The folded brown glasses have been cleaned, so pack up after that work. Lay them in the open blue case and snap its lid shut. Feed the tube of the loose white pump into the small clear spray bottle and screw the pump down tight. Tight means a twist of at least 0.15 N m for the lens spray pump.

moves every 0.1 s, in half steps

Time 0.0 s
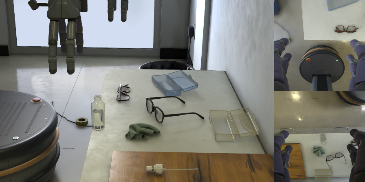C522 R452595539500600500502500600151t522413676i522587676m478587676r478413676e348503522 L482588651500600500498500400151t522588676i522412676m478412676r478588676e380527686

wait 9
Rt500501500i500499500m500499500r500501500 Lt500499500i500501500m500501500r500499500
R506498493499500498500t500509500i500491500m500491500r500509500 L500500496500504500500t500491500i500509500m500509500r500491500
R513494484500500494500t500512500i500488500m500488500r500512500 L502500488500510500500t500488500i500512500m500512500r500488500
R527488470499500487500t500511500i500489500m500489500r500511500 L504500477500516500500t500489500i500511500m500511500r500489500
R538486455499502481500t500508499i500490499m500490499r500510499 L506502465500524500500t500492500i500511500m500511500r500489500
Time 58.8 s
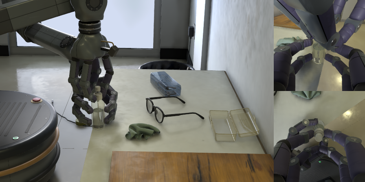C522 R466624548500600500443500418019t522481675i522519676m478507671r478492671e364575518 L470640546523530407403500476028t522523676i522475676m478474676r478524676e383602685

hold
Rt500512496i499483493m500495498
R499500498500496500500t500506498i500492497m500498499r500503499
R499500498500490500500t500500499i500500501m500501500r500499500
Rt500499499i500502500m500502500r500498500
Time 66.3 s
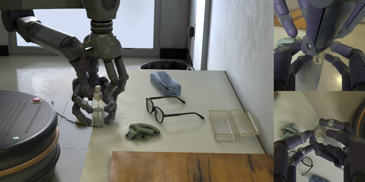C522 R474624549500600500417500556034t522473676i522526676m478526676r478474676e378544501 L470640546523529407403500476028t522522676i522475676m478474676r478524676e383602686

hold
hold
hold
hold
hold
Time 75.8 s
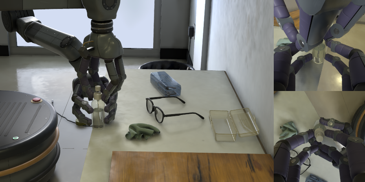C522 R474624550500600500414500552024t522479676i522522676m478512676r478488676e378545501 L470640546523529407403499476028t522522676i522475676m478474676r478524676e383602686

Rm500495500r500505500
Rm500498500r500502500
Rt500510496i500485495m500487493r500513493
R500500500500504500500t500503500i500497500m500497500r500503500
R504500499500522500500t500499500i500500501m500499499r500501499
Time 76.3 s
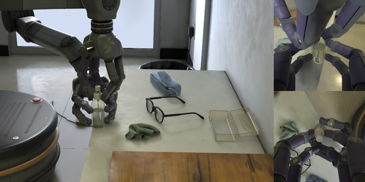C522 R474624550500600500415500552020t522481675i522520675m478507675r478493675e378545501 L470640546523529407403500476028t522522676i522475676m478474676r478524676e383602686

R507500495500544500500t500509497i500487495m500485493r500515493
R507502491500564500500t500520491i500471487m500471483r500529483
R508500488500580500500t500526488i500464481m500464477r500536477
R507500486500590500500
R506500483500594500500i500465482m500465478r500536478
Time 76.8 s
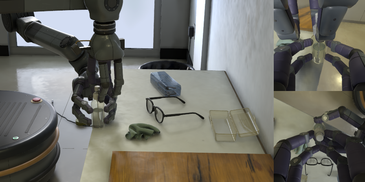C522 R476624547500600500464500593018t521482675i522519675m478506675r478494675e378547502 L470640546523529407403500476028t522522676i522475676m478474676r478524676e383602686

R501500482500596500500
R498500484500598500500
R495500483501598502500
R491500484501598502500e487506501
R488500487500598500500e483506500
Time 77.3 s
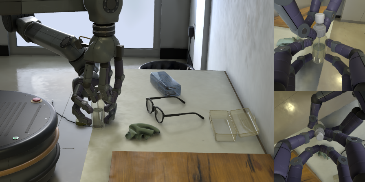C522 R476625543500600500546500589017t521482675i522519675m478506675r478494675e376548502 L470640546523529407403500476027t522522676i522475676m478474676r478524676e383602686

R487500490500596500500
R485500491500596500500
R484500493500598500500
R482500499500598500500
R483500500500598500500
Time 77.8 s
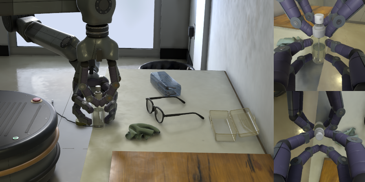C522 R471625540500600500600500506017t521482675i522519675m478506675r478494675e370549501 L471640546523529407403499476027t522522676i522475676m478474676r478524676e383602686

R484500502500598500500
R483500507500598500500
R485500510500598500500
R488500513500596500500
R491500515500588500500
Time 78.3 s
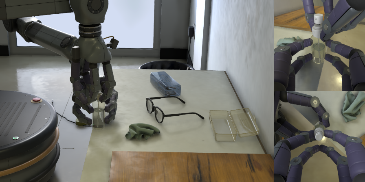C522 R467625542500600500564500423017t521482675i522519675m478506675r478494675e365556504 L471640546523529407403499476028t522522676i522475676m478474676r478524676e383602686

R494500513500578500500
R497500510500560500500
R499500509500542500500
R501500508500536500500
R501498508500534500500
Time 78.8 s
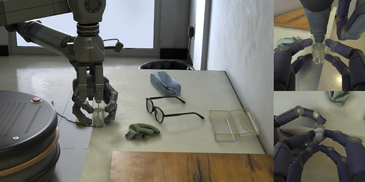C522 R465625545500600500514500401017t521482675i522519675m478506675r478494675e363564509 L471640546523530407403499476028t522522676i522475676m478474676r478524676e383602686

R500498506500532500500
R502500506500532500500
R503500507500534500500
R503500507500534500500 L500500500499498498500
R502498506500534500500
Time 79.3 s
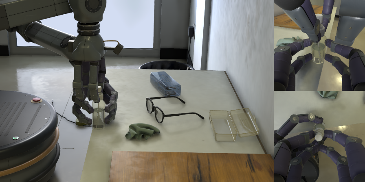C522 R466625546500600500486500401017t521482675i522519675m478506675r478494675e363570513 L471640546522530407403499476028t522521675i522474676m478474676r478523675e383602685

R502498506500534500500i499466482
R502500506500534500500t502525488i499466482
R502500506500532500500i499466482
R501500504500520500500i498466483
Ri498466483
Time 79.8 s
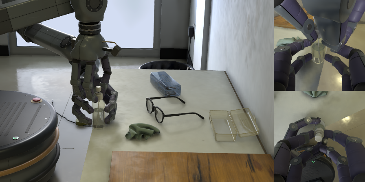C522 R466625548500600500456500410017t521482675i522519674m478506675r478494675e364574517 L470640546523529407403500476027t522521675i522475676m478473676r478523675e383602685

Ri498466483
Ri498466483
Ri498466483
Ri498466483
Ri498466483
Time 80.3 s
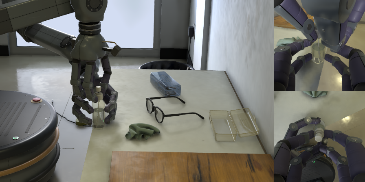C522 R466625548500600500456500410017t521482675i522519674m478506675r478494675e364574517 L470640546523530407403500476027t522521675i522475676m478473676r478523675e383602685

Ri498466483
Ri498466483
Ri498466483
Ri498466483
Ri498466483
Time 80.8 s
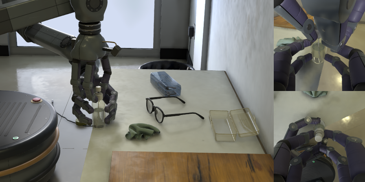C522 R466625548500600500457500410017t521482675i522519674m478506675r478494675e364574517 L471640546523530407403500476027t522521675i522475676m478473676r478523675e383602685

Ri498466483
Ri498466483
Ri497466483
Ri497466483
Ri497466483
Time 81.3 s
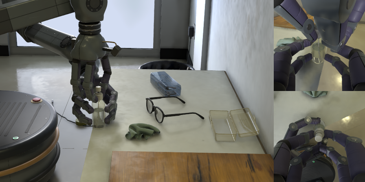C522 R466625548500600500457500410017t521482675i522519674m478506675r478494675e364574517 L471640546523530407403500476027t522521675i522475676m478473676r478523675e383602685

Ri497466483
Ri497466483
Ri497466483
Ri497466483
Ri497466483
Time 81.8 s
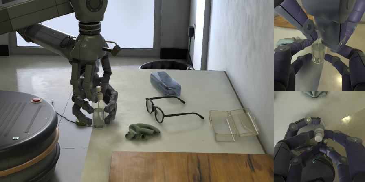C522 R466625548500600500457500410017t521482675i522519674m478506675r478494675e364574517 L471640546523530407403500476027t522521675i522475676m478473676r478523675e383602685

Ri497466483
Ri497466483
Ri497466483
Ri497466483
Ri497466483
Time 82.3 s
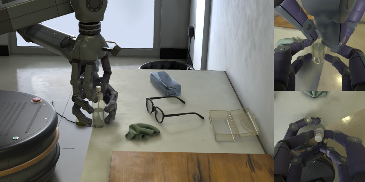C522 R466625548500600500457500410017t521482675i522519674m478506675r478494675e364574517 L471640546523530407403500476027t522521675i522475676m478473676r478523675e383602685

Ri497466483
Ri497466483
Ri497466483
Ri497466483
Ri496466483
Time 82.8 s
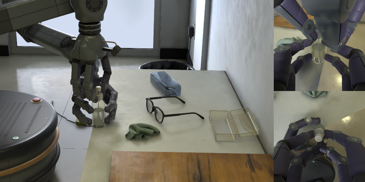C522 R466625548500600500457500410017t521482675i522519674m478506675r478494675e364574517 L471640546523530407403500476027t522521675i522475676m478473676r478523675e383602685

Ri496466483
Ri496466483
Ri496466483
Ri496466483
Ri496466483
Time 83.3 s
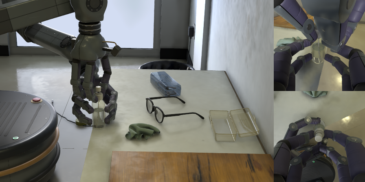C522 R466625548500600500457500410017t521482675i522519674m478506675r478494675e364574517 L471640546523530407403500476027t522521675i522475676m478473676r478523675e383602685

Ri496466483
Ri496466483
Ri496466483
Ri496466483
Ri496466483
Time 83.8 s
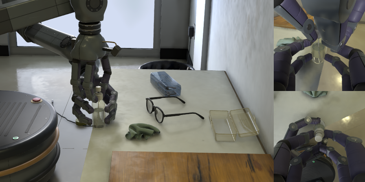C522 R466625548500600500457500410017t521482675i522519674m478506675r478494675e364574517 L471640546523530407403500476027t522521675i522475676m478473676r478523675e383602685

Ri496466483
Ri496466483
Ri496466483
Ri496466483
Ri496466483
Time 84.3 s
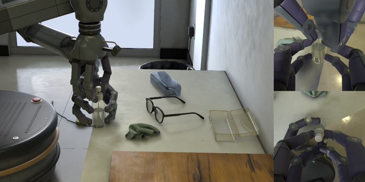C522 R466625548500600500457500410017t521482675i522519674m478506675r478494675e364574517 L471640546523530407403500476027t522521675i522475676m478473676r478523675e383602685

Ri496466483
Ri495466483
Ri495466483
Ri495466483
Ri495466483
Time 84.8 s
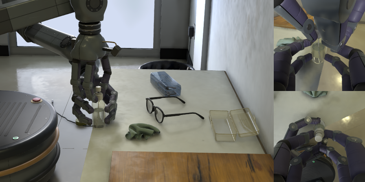C522 R466625548500600500457500410017t521482675i522519674m478506675r478494675e364574517 L471640546523530407403500476027t522521675i522475676m478473676r478523675e383602685

Ri495466483
Ri495466483
Ri495466483
Ri495466483
Ri495466483
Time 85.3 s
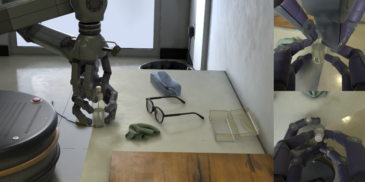C522 R466625548500600500457500410017t521482675i522519674m478506675r478494675e364574517 L471640546523530407403500476027t522521675i522475676m478473676r478523675e383602685

Ri495466483
Ri495466483
Ri495466483
Ri495466483
Ri495466483
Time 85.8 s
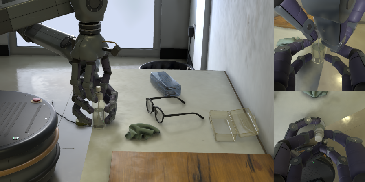C522 R466625548500600500457500410017t521482675i522519674m478506675r478494675e364574517 L471640546523530407403500476027t522521675i522475676m478473676r478523675e383602685

Ri495466483
Ri495466483
Ri494466483
Ri494466483
Ri494466484
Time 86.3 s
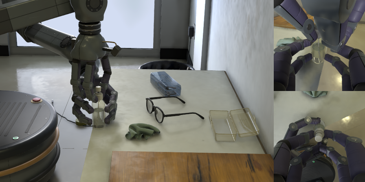C522 R466625548500600500457500410017t521482675i522519674m478506675r478494675e364574517 L471640546523530407403500476027t522521675i522475676m478473676r478523675e383602685

Ri494466484
Ri494466483
Ri494466483
Ri494466483
Ri494466483
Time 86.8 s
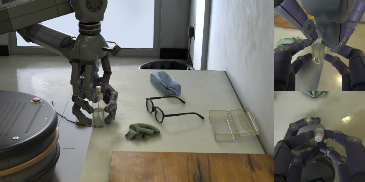C522 R466625548500600500457500410017t521482675i522519675m478506675r478494675e364574517 L471640546523530407403500476027t522521675i522475676m478473676r478523675e383602685

Ri494466483
Ri494466483
Ri494466483
Ri494466483
Ri494466483
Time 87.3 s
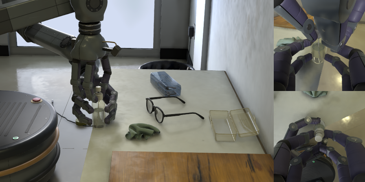C522 R466625548500600500457500410017t521482675i522519675m478506675r478494675e364574517 L471640546523530407403500476027t522521675i522475676m478473676r478523675e383602685

Ri494466483
Ri494466483
Ri494466483
Ri494466483
Ri493466483
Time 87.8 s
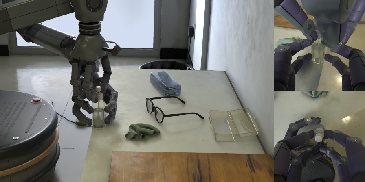C522 R466625548500600500457500410017t521482675i522519675m478506675r478494675e364574517 L471640546523530407403500476027t522521675i522475676m478473676r478523675e383602685

Ri493466483
Ri493466483
Ri493466483
Ri493466483
Ri493466483
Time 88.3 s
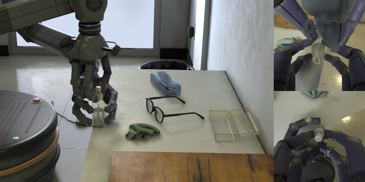C522 R466625548500600500457500410017t521482675i522519675m478506675r478494675e364574517 L471640546523530407403500476027t522521675i522475676m478473676r478523675e383602685

Ri493466483
Ri493466483
Ri493466483
Ri493466483
Ri493466483
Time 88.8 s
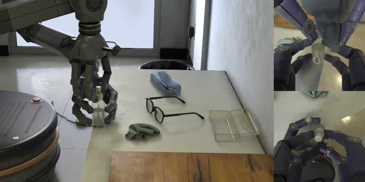C522 R466625548500600500457500410017t521482675i522519675m478506675r478494675e364574517 L471640546523530407403500476027t522521675i522475676m478473676r478523675e383602685

Ri493466483
Ri493466483
Rt502525487i493466483
Ri493466483
Ri493466483
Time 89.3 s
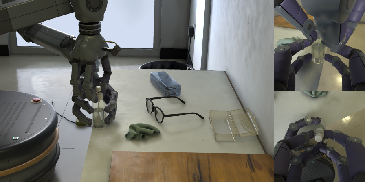C522 R466625548500600500457500410017t521482675i522519675m478506675r478494675e364574517 L471640546523530407403500476027t522521675i522475676m478473676r478523675e383602685

Ri493466483
Ri493466483
Ri493466483
Ri493466483
Ri493466483
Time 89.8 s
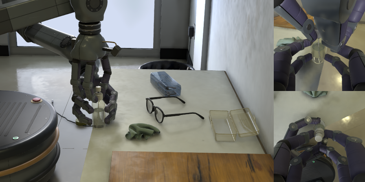C522 R466625548500600500457500410017t522482675i522519675m478506675r478494675e364574517 L471640546523530407403500476027t522521675i522475676m478473676r478523675e383602685

Ri493466483
Ri493466483
Ri493466483
Ri493466483
Ri493466483
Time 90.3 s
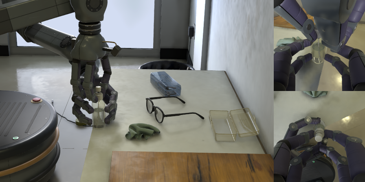C522 R466625548500600500457500410017t522482675i522519675m478506675r478494675e364574517 L471640546523530407403500476027t522521675i522475676m478473676r478523675e383602685

Ri493466483
Ri493466483
Ri493466483
Ri493466483
Ri493466483
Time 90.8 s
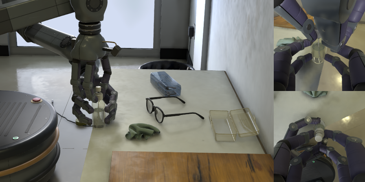C522 R466625548500600500457500410017t522482675i522519675m478506675r478494675e364574517 L471640546523530407403500476027t522521675i522475676m478473676r478523675e383602685

Ri493466483
Ri493466483
Ri493466483
Ri493466483
Ri493466483
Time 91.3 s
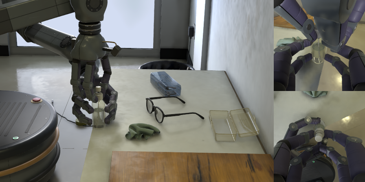C522 R466625548500600500457500410017t522482675i522519675m478506675r478494675e364574517 L471640546523530407403500476027t522521675i522475676m478473676r478523675e383602685

Ri493466483
Ri493466483
Ri493466483
Ri493466483
Ri493466483
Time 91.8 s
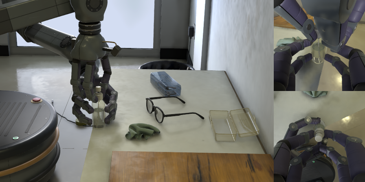C522 R466625548500600500457500410017t522482675i522519675m478506675r478494675e364574517 L471640546523530407403500476027t522521675i522475676m478473676r478523675e383602685

Ri493466483
Ri493466483
Ri493466483
Ri493466483
Ri493466483
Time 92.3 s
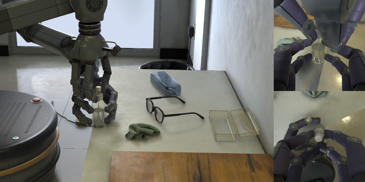C522 R466625548500600500457500410017t522482675i522519675m478506675r478494675e364574517 L471640546523530407403500476027t522521675i522475676m478473676r478523675e383602685

Ri493466483
Ri493466483
Ri493466483
Ri493466483
Ri493466484
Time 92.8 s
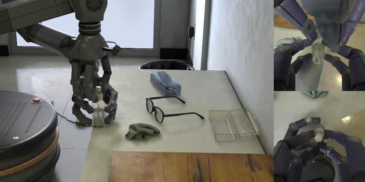C522 R466625548500600500457500410017t522482675i522519675m478506675r478494675e364574517 L471640546523530407403500476027t522521675i522475676m478473676r478523675e383602685

Ri493466484
Ri493466483
Ri493466483
Ri493466483
Ri493466483
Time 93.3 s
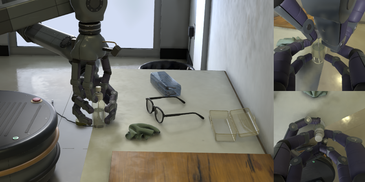C522 R466625548500600500457500410017t522482675i522519675m478506675r478494675e364574517 L471640546523530407403500476027t522521675i522475676m478473676r478523675e383602685

Ri493466483
Ri493466483
Ri493466483
Ri493466483
Ri493466483
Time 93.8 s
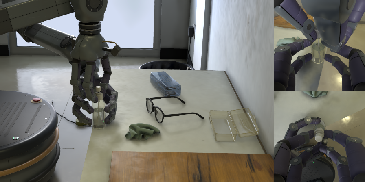C522 R466625548500600500457500410017t522482675i522519675m478506675r478494675e364574517 L471640546523530407403500476027t522521675i522475676m478473676r478523675e383602685

Ri493466483
Ri493466483
Ri493466483
Ri493466483
Ri493466483
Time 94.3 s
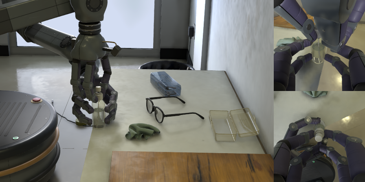C522 R466625548500600500457500410017t522482675i522519675m478506675r478494675e364574517 L471640546523530407403500476027t522521675i522475676m478473676r478523675e383602685

Ri493466483
Ri493466483
Ri493466483
Ri493466483
Ri493466483
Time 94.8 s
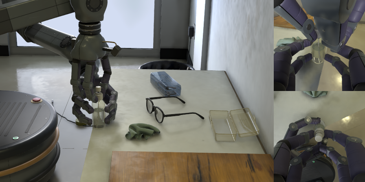C522 R466625548500600500457500410017t522482675i522519675m478506675r478494675e364574517 L471640546523530407403500476027t522521675i522475676m478473676r478523675e383602685

Ri493466483
Ri493466483
Ri493466483
Ri493466483
Ri493466483
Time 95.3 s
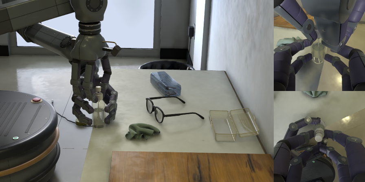C522 R466625548500600500457500410017t522482675i522519675m478506675r478494675e364574517 L471640546523530407403500476027t522521675i522475676m478473676r478523675e383602685

Ri493466483
Ri493466483
Ri493466483
Ri493466483
Ri493466483
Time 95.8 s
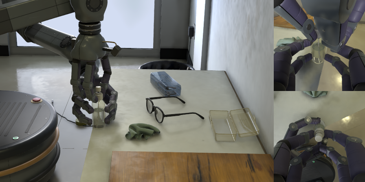C522 R466625548500600500457500410017t522482675i522519675m478506675r478494675e364574517 L471640546523530407403500476027t522521675i522475676m478473676r478523675e383602685

Ri493466483
Ri493466483
Ri493466483
Ri493466483
Ri493466483
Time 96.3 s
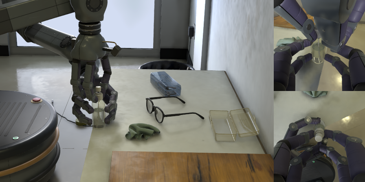C522 R466625548500600500457500410017t522482675i522519675m478506675r478494675e364574517 L471640546523530407403500476027t522521675i522475676m478473676r478523675e383602685

Ri493466484
Ri493466484
Ri493466483
Ri493466483
Ri493466483
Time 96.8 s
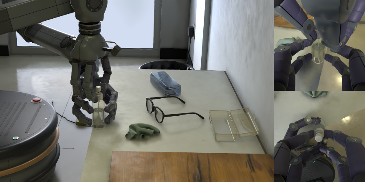C522 R466625548500600500457500410017t522482675i522519675m478506675r478494675e364574517 L471640546523530407403500476027t522521675i522475676m478473676r478523675e383602685

Ri493466483
Ri493466483
Ri493466483
Ri493466483
Ri493466483
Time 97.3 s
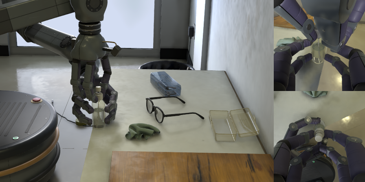C522 R466625548500600500457500410017t522482675i522519675m478506675r478494675e364574517 L471640546523530407403500476027t522521675i522475676m478473676r478523675e383602685

Ri493466483
Ri493466483
Ri493466483
Ri493466483
Ri493466483
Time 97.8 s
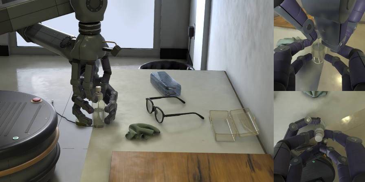C522 R466625548500600500457500410017t522482675i522519675m478506675r478494675e364574517 L471640546523530407403500476027t522521675i522475676m478473676r478523675e383602685

Ri493466484
Ri493466484
Ri493466483
Ri493466483
Ri493466483
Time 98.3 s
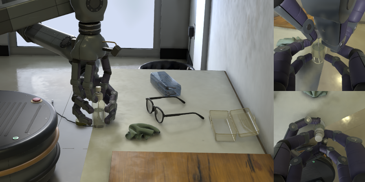C522 R466625548500600500457500410017t522482675i522519675m478506675r478494675e364574517 L471640546523530407403500476027t522521675i522475676m478473676r478523675e383602685

Ri493466483
Ri493466483
Ri493466483
Ri493466483
Ri493466484
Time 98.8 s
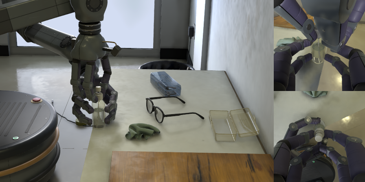C522 R466625548500600500457500410017t522482675i522519675m478506675r478494675e364574517 L471640546523530407403500476027t522521675i522475676m478473676r478523675e383602685

Ri493466484
Ri493466483
Ri493466483
Ri493466483
Ri493466483
